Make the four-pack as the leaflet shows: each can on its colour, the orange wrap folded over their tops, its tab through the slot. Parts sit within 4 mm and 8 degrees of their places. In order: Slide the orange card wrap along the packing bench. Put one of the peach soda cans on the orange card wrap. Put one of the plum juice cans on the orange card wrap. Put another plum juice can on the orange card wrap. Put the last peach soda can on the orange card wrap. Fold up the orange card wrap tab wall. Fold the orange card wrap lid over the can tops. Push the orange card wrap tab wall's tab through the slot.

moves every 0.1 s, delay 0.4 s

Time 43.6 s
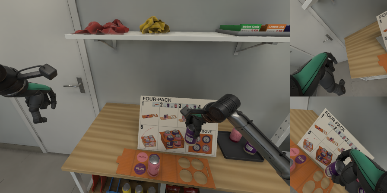C530 R541600347501600500492500600046t515515624i524576625m507577625r490542556l478542551e594588265 L416565333500600499521499402037t515489612i515418613m506457574r490459566l479461559e374557250

R446508493500492500500
R447509493500492500500
R448508493500492500500
R451507493500492501500
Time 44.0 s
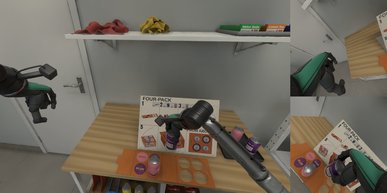C530 R519603342500600500481500598046t515515624i524576625m507577625r490542556l478542551e585593270 L416565333500600499521499402037t515489612i515418613m506457574r490459566l479461559e374557250

R460505494500493501500t502521496r500501499
R472504496500495500500
R486501498
hold
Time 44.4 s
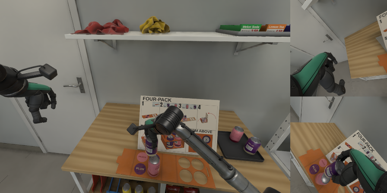C530 R499606340500600500472500596046t515515624i524576625m507577625r490542556l478542551e571596276 L416565333500600499521499402037t515489612i515418613m506457574r490459566l479461559e374557250

R500499499500500501500
hold
hold
R500499500
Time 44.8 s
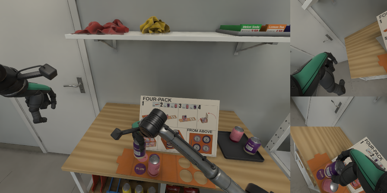C530 R487608338501600500465500594046t516515624i524576625m507577625r490543556l478542551e564596279 L416565333501600499521499402037t515489612i515418613m506457574r490459566l479461559e374557250

hold
hold
hold
hold
